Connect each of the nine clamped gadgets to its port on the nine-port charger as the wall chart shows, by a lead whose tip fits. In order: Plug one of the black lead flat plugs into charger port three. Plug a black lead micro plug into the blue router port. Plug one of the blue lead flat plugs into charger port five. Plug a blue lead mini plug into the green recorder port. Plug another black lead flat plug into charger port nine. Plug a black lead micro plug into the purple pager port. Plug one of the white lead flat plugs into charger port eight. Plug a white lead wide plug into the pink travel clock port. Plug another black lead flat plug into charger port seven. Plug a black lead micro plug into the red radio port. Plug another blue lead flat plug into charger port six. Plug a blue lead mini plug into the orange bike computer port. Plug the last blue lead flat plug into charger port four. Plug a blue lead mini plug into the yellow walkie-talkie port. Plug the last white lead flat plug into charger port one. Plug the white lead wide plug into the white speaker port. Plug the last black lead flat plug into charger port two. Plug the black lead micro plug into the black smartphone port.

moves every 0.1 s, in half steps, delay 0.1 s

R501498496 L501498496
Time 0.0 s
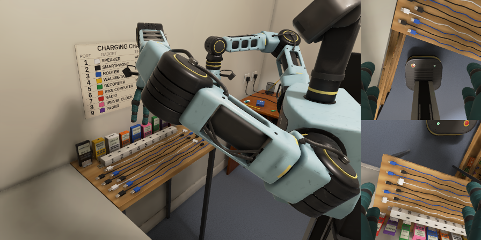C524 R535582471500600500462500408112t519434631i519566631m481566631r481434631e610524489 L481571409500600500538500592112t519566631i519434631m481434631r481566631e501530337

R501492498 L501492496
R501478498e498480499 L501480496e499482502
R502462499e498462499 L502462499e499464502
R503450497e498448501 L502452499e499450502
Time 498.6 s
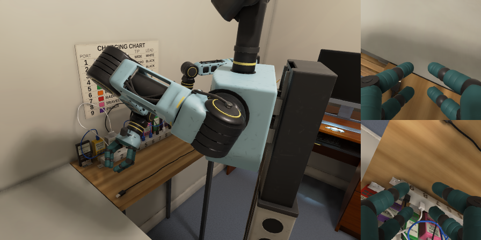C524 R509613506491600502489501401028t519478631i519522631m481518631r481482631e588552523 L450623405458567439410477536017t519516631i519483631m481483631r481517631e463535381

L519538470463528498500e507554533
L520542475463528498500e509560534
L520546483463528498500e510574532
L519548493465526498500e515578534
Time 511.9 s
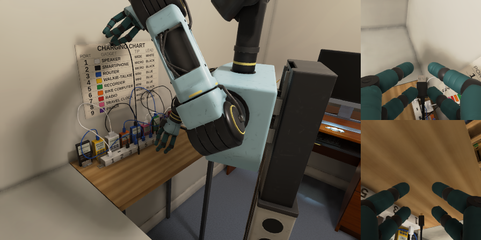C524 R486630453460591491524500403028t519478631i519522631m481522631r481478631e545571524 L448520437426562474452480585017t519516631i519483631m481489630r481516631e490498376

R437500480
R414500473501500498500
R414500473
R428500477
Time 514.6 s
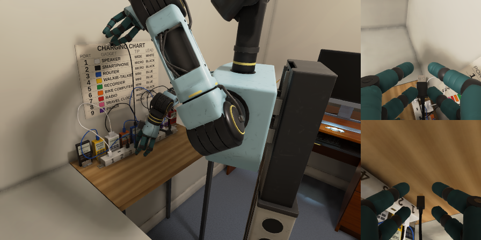C524 R465631448461591489526500404028t519478631i519522631m481522631r481478631e529574517 L448520437426562474452480585017t519516631i519483631m481489630r481516631e490498376

Rm500492500r500508500
Rm500489499r500511499
Rm500489499r500511499
Rm500488498r500511498
Rm500491498r500509498
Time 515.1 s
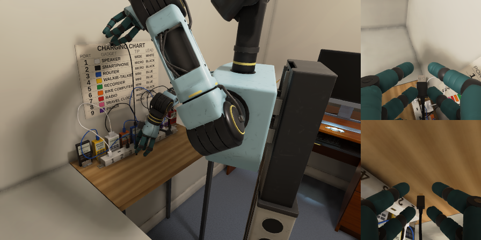C524 R465631448461591489526500404028t519478631i519522631m481514631r481487631e529574517 L448520437426562474452480585017t519516631i519483631m481489630r481516631e490498376

hold
Rm500492497r500508498
Rm500488496r500512497
Rm500486495r500512496
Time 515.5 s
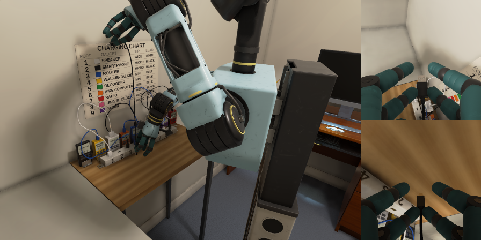C524 R465631448461591489526500404028t519478631i519522631m481509630r481491630e529574517 L448520437426562474452480585017t519516631i519483631m481489630r481516631e490498376

Rm500485493r500514494
Rm500484492r500516492
hold
hold
L489508482511490497500
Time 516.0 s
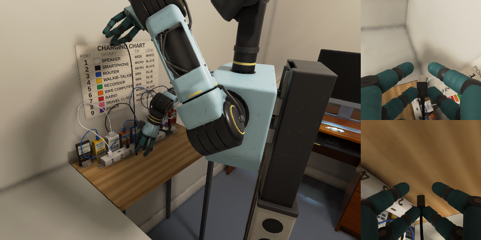C524 R465631448461591489526500404028t519478631i519522631m481509631r481492631e529574517 L448520437426562474452480585017t519516631i519483631m481489630r481516631e490498376

R499498496500502500500 L476518468521478493500e481502478
R490488483500512500500 L467524457529470492500e480498469
R480478469500522500500 L463526454531468492500e485494466
R474468459500530500500 L465526455531468492500e481496463
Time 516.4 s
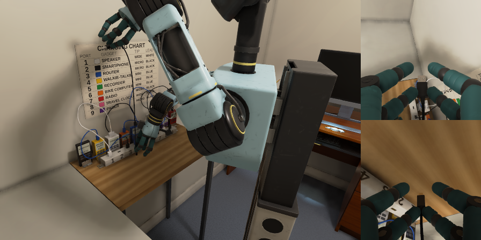C524 R465630447461591490524500403028t519478631i519522631m481509631r481492631e528574516 L444523434431567473443473578017t519516631i519483631m481489630r481516631e488498373

R471466456500532500500 L466526453531468492500e476502462
R471466456500534500500 L467528455531468492500e472506461
R471468456500534500500 L467528455531466492500
R471468456498534499500 L467528457531466492500
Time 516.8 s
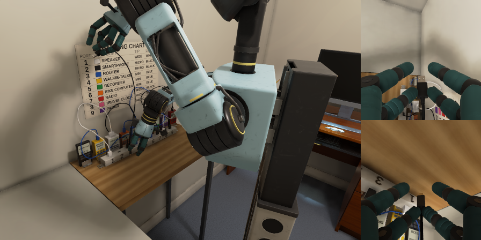C524 R459624440460592498503500400028t519478631i519522631m481509631r481492631e516574506 L437528425440576474427462557017t519516631i519483631m481489630r481516631e483498364

R469468456498532499500 L467526457531468492500
R467468457500532500500 L467526457531468492500
R467468457500532500500 L469528458531468492500
R466468459499534502500 L469528458529468492500
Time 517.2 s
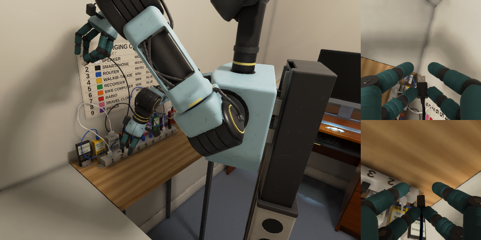C524 R454620433461592505486499401028t519478631i519522631m481509631r481492631e509574499 L432533419448582478417457536017t519516631i519483631m481489630r481516631e479500358

R466468461499534502500 L468528460529468492500e480514455
R463470462499534502500 L468528460529468492500e482514455
R461470462500534500500 L470528460531468492500
R458472465498534499500 L470528460531468492500
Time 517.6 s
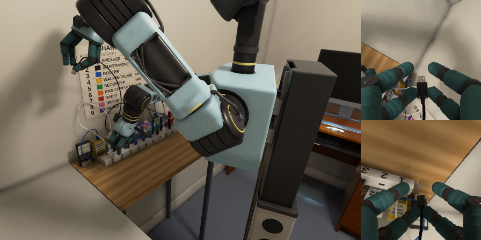C524 R447615427463592512466499406028t519478631i519522631m481509631r481492631e502572488 L426538412456588484410457511017t519516631i519483631m481489630r481516631e475502350

R454476470498532499500 L470528460531468492500
R451482484499532502500 L469528462531468492500
R447488495499532502500 L469530464531468492500
R448492508499532502500 L471528464531468492500
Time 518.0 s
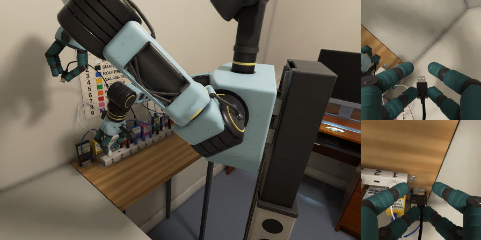C524 R439610421467592519447499415028t519478631i519522631m481509631r481492631e497570476 L420544405463592493409462486017t519516631i519483631m481489630r481516631e472506341

R449496519499532502500 L471528464529468494500
R447500531499528502500 L471528464529468494500
R445504540499524502500 L471528464529468494500
R439506551 L470528466531468492500
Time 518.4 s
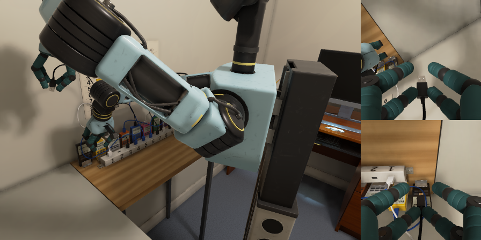C524 R430610424471592525432499427028t519478631i519522631m481509631r481492631e495567468 L414549399467594504412471462017t519516631i519483631m481489630r481516631e470511332

R438506557499506502500 L470528466531468492500
R440504556 L470528466531468492500
R448502550 L470526466531468494500
R457500540 L470526466531466494500
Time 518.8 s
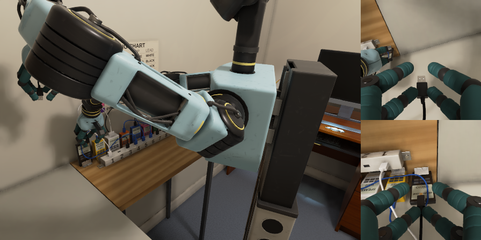C524 R419611432474593527427499432028t519478631i519522631m481509631r481492631e494565465 L408554393470594515421484441017t519516631i519483631m481489630r481516631e469517324

R466498530 L473526469529468494500
R480498519 L483518480520478495500
L492508491
hold
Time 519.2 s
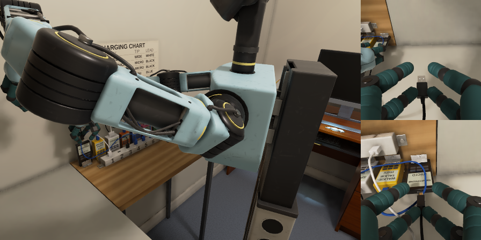C524 R412611438473593527427499432028t519478631i519522631m481509631r481492631e494563462 L403559388470592526433499426017t519516631i519483631m481489630r481516631e469522317

hold
hold
hold
hold
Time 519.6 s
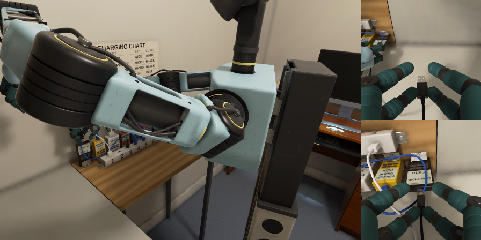C524 R412611438473592527427498431028t519478631i519522631m481509631r481492631e494563462 L403559388470592526434500425017t519516631i519483631m481489630r481516631e469523316

R506500502 L504498501
R507500504 L505498504
hold
hold
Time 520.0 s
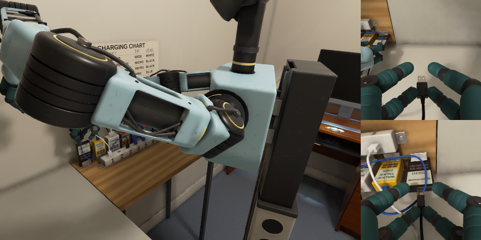C524 R412611438473592527427498431028t519478631i519522631m481509631r481492631e494563463 L403559388470592526434500425017t519516631i519483631m481489630r481516631e469522317

hold
hold
hold
R509500505503504503500
R512502508508506507500
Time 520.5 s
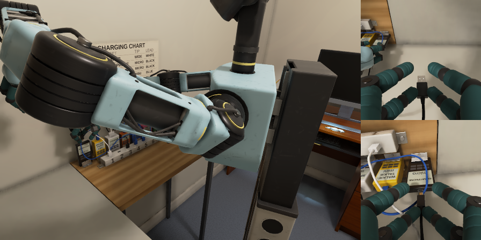C524 R412611438473592527427498431028t519478631i519522631m481509631r481492631e494563463 L403559388470592526434500425017t519516631i519483631m481489630r481516631e469522317

R516506511508506507500e503504518
R512508508
R508508507
R503508503
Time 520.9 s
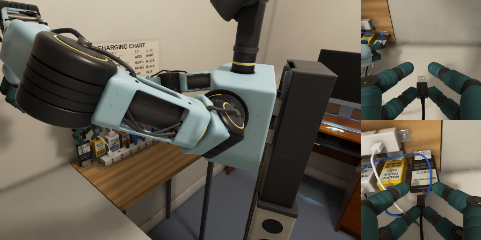C524 R414612440470590531425499433028t519478631i519522631m481509631r481492631e494564465 L403559388470592526434500425017t519516631i519483631m481489630r481516631e469523317

R496504499
R491502495
R490498493
R490498491
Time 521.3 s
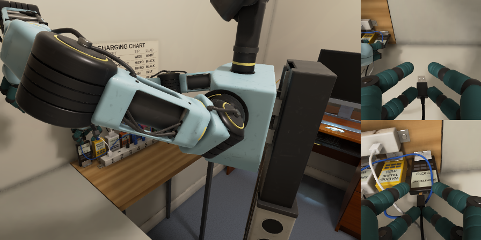C524 R413614440471590531425499434028t519478631i519522631m481509631r481492631e494564464 L403559388470592526434500425017t519516631i519483631m481489630r481516631e469523317

R495498494499500502500
hold
R506498502
R509500505
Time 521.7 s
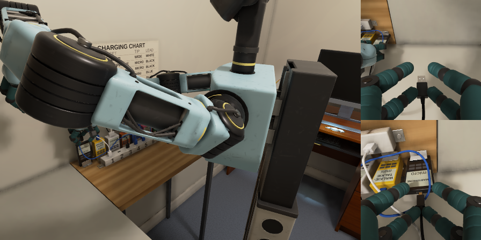C524 R411614438471590531425499434028t519478631i519522631m481509631r481492631e494564460 L403559388470592526434500425017t519516631i519483631m481489630r481516631e469523317

hold
hold
L504498501
R504498501
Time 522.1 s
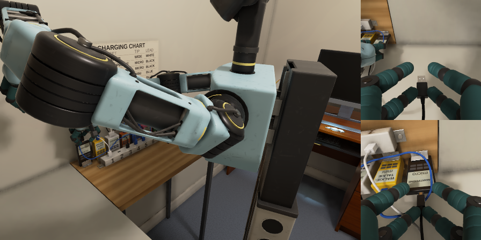C524 R412614439470590531425498433028t519478631i519522631m481509631r481492631e494564462 L403559388470592526434500425017t519516631i519483631m481489630r481516631e469523317

hold
hold
R501500502501500502500
R501502504503498503500
R500504506
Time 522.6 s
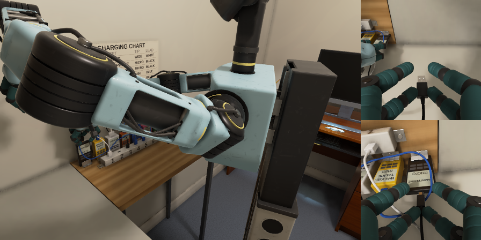C524 R412614439470590532425498433028t519478631i519522631m481509631r481492631e494564462 L403559388470592526434500425017t519516631i519483631m481489630r481516631e469523317

R500504508
R501506504499500502500
R501508502
R504512501
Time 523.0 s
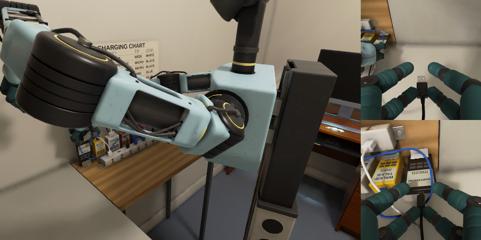C524 R411615439468589532426498433028t519478631i519522631m481509631r481492631e494565462 L403559388470592526434500425017t519516631i519483631m481489630r481516631e469523317

R504514501
R504518501
R504522501
Rm500492496r500505497
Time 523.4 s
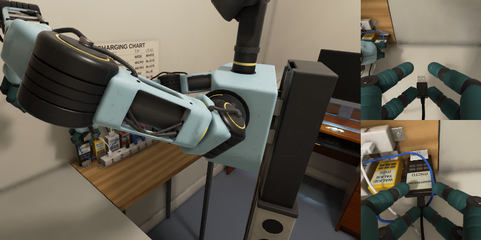C524 R411616439468589532426498433028t519478631i519522631m481509631r481493631e494565462 L403559388470592526434500425017t519516631i519483631m481489630r481516631e469523317

Rm500489494r500507495
R501504502m500485493r500509495
R501498502m500485493r500513494
R501496502r500514494
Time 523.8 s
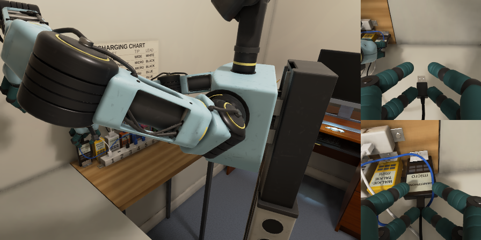C524 R411617439468589533426498433028t519478631i519522631m481508630r481491629e494566462 L403559388470592526434500425017t519516631i519483631m481489630r481516631e469523317

R504496501m500486494r500513495
hold
hold
hold
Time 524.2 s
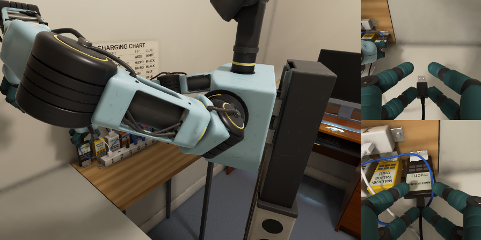C524 R411616439468589532426498433028t519478631i519522631m481508630r481492630e494566462 L403559388470592526434500425017t519516631i519483631m481489630r481516631e469523317

hold
Rm500507499r500493499
hold
hold
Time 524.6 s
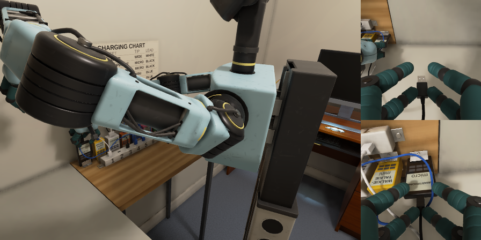C524 R411616439468589532426498433028t519478631i519522631m481510630r481490630e494566462 L403559388470592526434500425017t519516631i519483631m481489630r481516631e469523317

Rm500509500r500491500
Rm500506501r500494501
Rm500504501r500497501
Rm500501501r500500501
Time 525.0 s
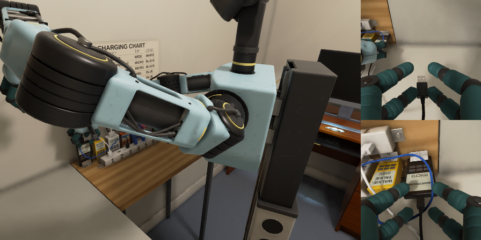C524 R411616439468589532426498433028t519478631i519522631m481518630r481481630e494566462 L403559388470592526434500425017t519516631i519483631m481489630r481516631e469523317

Rm500500501r500501501
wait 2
R509466498
R517430492
R530402482
R546398470
